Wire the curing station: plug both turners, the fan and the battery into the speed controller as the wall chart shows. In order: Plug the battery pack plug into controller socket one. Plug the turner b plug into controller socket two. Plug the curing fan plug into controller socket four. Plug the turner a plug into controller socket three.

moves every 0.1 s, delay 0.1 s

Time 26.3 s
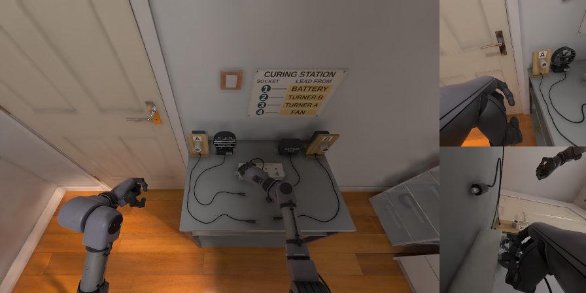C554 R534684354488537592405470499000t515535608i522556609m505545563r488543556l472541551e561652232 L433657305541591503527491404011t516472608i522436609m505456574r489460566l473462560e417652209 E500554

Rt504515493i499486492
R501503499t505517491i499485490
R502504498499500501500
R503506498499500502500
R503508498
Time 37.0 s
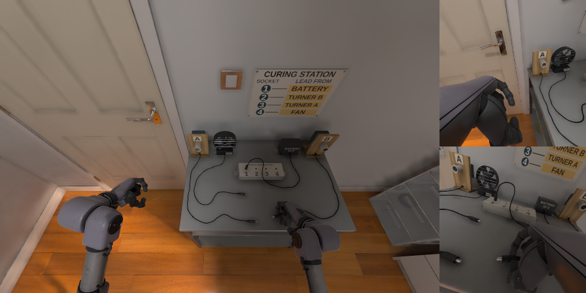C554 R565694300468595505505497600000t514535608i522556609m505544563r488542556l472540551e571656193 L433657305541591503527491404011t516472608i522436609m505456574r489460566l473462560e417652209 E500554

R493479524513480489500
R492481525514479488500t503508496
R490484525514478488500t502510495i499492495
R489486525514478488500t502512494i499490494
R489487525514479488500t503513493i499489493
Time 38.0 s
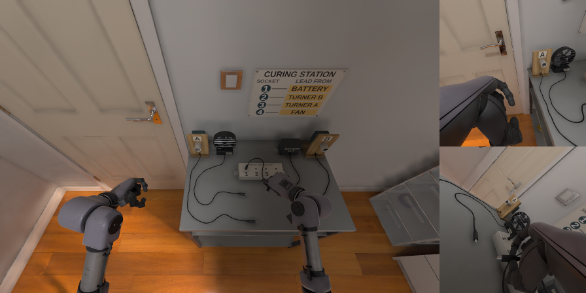C554 R554679328494591541426468560000t514535608i522555609m505545562r488543556l472540551e568656217 L433657305541591503527491404011t516472608i522436609m505456574r489460566l473462560e417652209 E500554

R488493522514478488500
R488494522514479488500
R488495521513480489500
R490497517511483491500
R493498513509487493500
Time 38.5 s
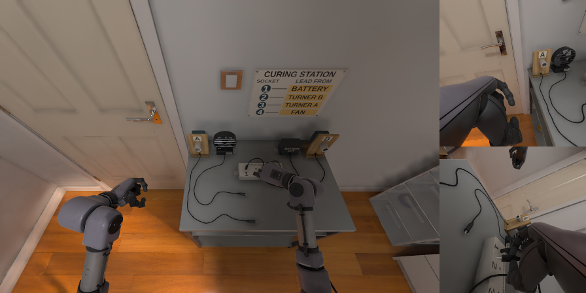C554 R548676339493580559405476521000t514535608i522555609m505545562r488543556l472540551e566652229 L433657305541591503527491404011t516472608i522436609m505456574r489460566l473462560e417652209 E500554

R495498510506491495500
R497499506503495497500t505514493i499488493
Rt504509496i499492496
Rt504507497i500494498
R500500500500500500500
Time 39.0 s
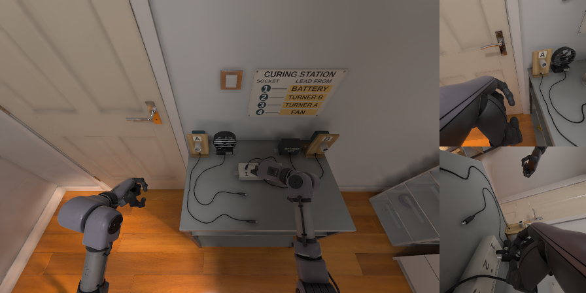C554 R547675342491577563403480511000t515535608i522556609m505545562r488543556l472540551e566651233 L433657305541591503527491404011t516472608i522436609m505456574r489460566l473462560e417652209 E500554

hold
Ri499493496
R500500500501500500500
R500501503505500500500
R500503506509500500500
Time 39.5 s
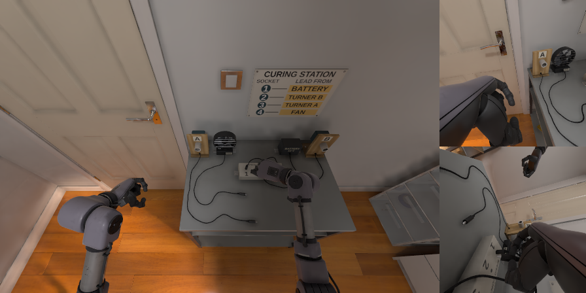C554 R546675343491575566403479510001t516535608i522556610m505545562r488543556l472540551e566651232 L433657305541591503527491404011t516472608i522436609m505456574r489460566l473462560e417652209 E500554

R500504509513499500500
R500505511517499500500
R500507512519500500500
R500509512519500500500t502509496
R500509512517500501500t502510495i499491494
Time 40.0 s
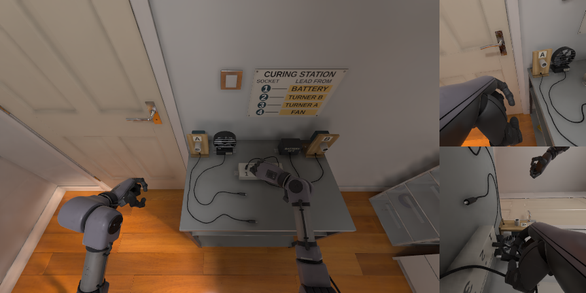C554 R546678350490553585403477503001t516535608i522556610m505545562r488543556l472540551e568652230 L433657305541591503527491404011t516472608i522436609m505456574r489460566l473462560e417652209 E500554

R500510511514500501500t502509496i500492495
R499510508510500500500t501508497
R499510506507500500500
R500506503
hold
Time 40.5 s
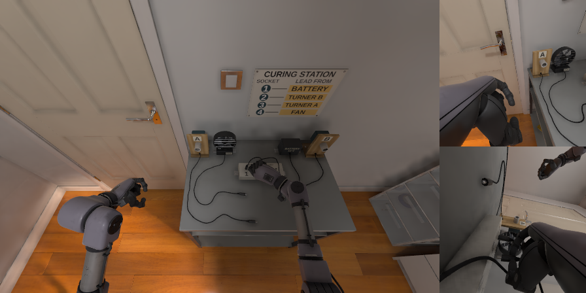C554 R546682354490537592403476499001t515535608i522556609m505545562r488543556l472540551e569651232 L433657305541591503527491404011t516472608i522436609m505456574r489460566l473462560e417652209 E500554

hold
R500500500
hold
R501501500500499506500
R501503500499499511500
R502503500499500509500t502509496i499491495
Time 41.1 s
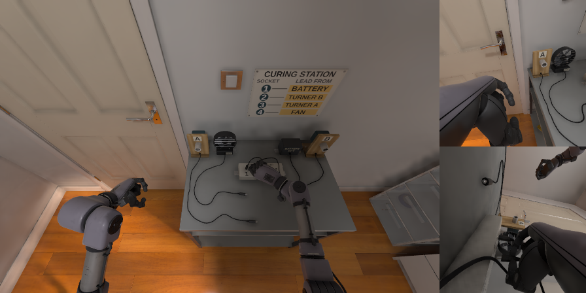C554 R546682354487537592405469499001t515535608i522556609m505545562r488543556l472540551e572650233 L433657305541591503527491404011t516472608i522436609m505456574r489460566l473462560e417652209 E500554

R500503500t502508497i500492496
R500504499
R500505499500500501500
R501505499
R501505499499500501500t502509496
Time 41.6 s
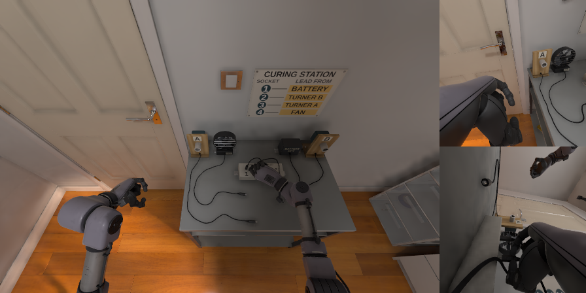C554 R546684354485536592407465499000t514535608i522555609m505545562r488543556l472540551e572650234 L433657305541591503527491404011t516472608i522436609m505456574r489460566l473462560e417652209 E500554

Rt502511495i499490494
Rt503512494i499489493
R501503499500500500500t504513493i499487492
Rt504515493i499486491
Rt505516492i499484490
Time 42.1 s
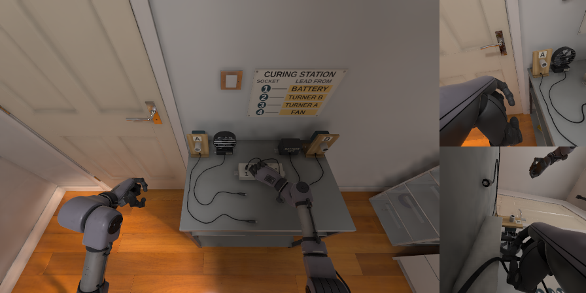C554 R547684354485537592407464499000t513536608i522555609m505545562r488543556l472540551e573650234 L433657305541591503527491404011t516472608i522436609m505456574r489460566l473462560e417652209 E500554

hold
R501504498500500501500
R502506497
R502508497500500501500
R501509497
R501511497499500500500
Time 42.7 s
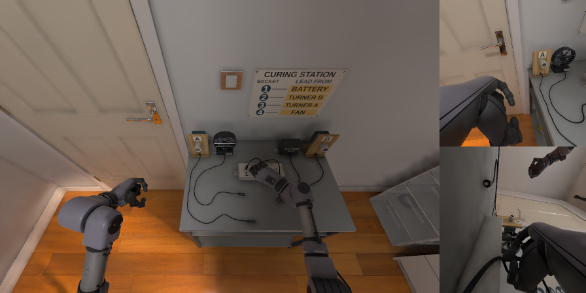C554 R547685354484536592408462499000t513536608i522556609m505545562r488543556l472540551e573650234 L433657305541591503527491404011t516472608i522436609m505456574r489460566l473462560e417652209 E500554

R501512497
R501512497
R501512497
R501510497
R502509497
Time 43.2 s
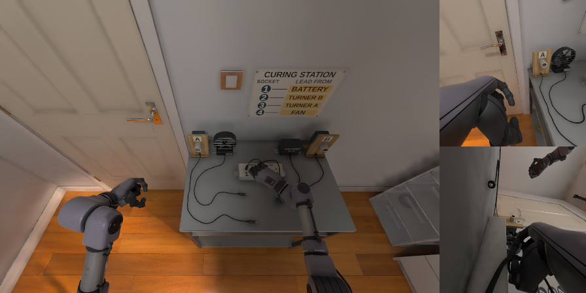C554 R547687354484536592408461499000t511537607i522556610m505545562r488543556l472540551e573649235 L433657305541591503527491404011t516472608i522436609m505456574r489460566l473462560e417652209 E500554

hold
hold
R501506497
R500503498
R500499500
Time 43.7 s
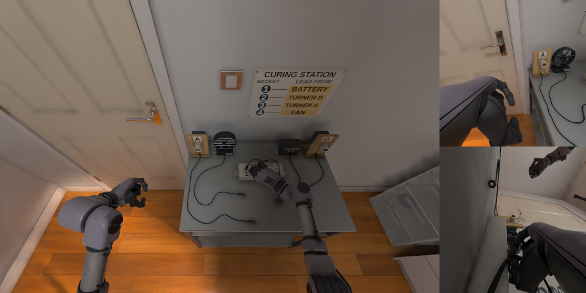C554 R547687354484536592408461499000t511537607i522556610m505545562r488543556l472540551e573649235 L433657305541591503527491404011t516472608i522436609m505456574r489460566l473462560e417652209 E500554

R499497501
R499497501
Rt506514493i499485491
Rt506515492i499484490
Rt506516491i499484489
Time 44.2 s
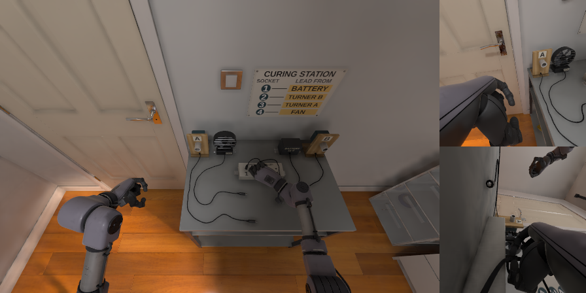C554 R546686354484537592408462499000t512536608i522555610m505545562r488543556l472540551e573649235 L433657305541591503527491404011t516472608i522436609m505456574r489460566l473462560e417652209 E500554

hold
R500498500t505511494i499489492m500500503r500499502l500499502
Rt504502498i500499497m500499506r500499505l501498505
R500498500t503495501i500507500m500499510r500500507l500498505
R500497500t503495500i501508500m500499509r500500507l500499505
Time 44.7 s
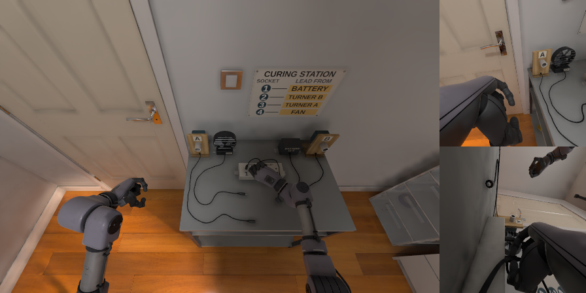C554 R546686354484536592408462499001t514534608i522557609m505544568r488542560l473538555e573649235 L433657305541591503527491404011t516472608i522436609m505456574r489460566l473462560e417652209 E500554

Rt502495500i501508501r500499505l500499505
Ri500503500r500498504
Rt500499500
Ri500499500
R500500497
R501499486
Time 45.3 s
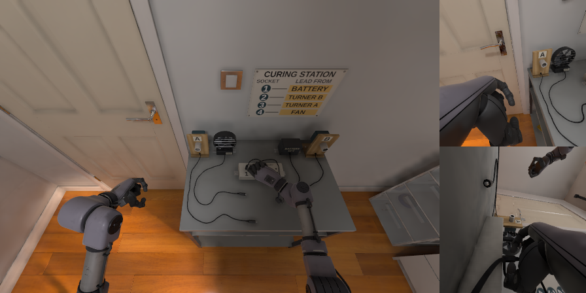C554 R546685354484537592408462499009t516530608i522563609m505543574r489540566l473537560e573650234 L433657305541591503527491404011t516472608i522436609m505456574r489460566l473462560e417652209 E500554

R502496474
R504489461499500501500
R506480455498502502500t500498500i500502500
R509477463492508507500
R511478473485513513500
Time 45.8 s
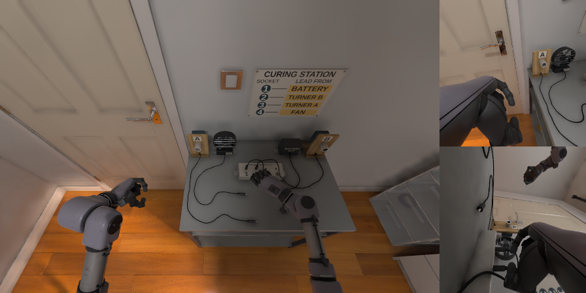C554 R549679337486540591408460503010t515529608i522564610m505543574r489540566l473537560e577655212 L433657305541591503527491404011t516472608i522436609m505456574r489460566l473462560e417652209 E500554

R511481481482516515500
R511484485482517515500
R511486487482517516500
R512487488481517516500
R512488488481517515500
